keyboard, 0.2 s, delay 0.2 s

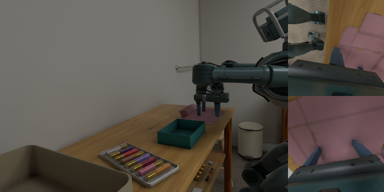R 357 319 1223, -1 100 1, -53 0 -84, 100. L 388 291 1031, 0 100 0, -82 0 58, 0. Base. Camera 1113, -1 15 99, 100 7 0

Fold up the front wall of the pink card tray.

-
